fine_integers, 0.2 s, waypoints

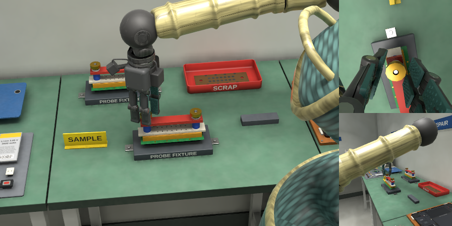R 710 -43 116, 0 0 -100, 51 -86 0, 37. Camera -243 524 963, 66 -44 -61, -57 -82 -3
71006,-4328,11632,30278,8280,-5,3699

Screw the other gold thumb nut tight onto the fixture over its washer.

71019,-4375,11665,31284,2475,-12,2101
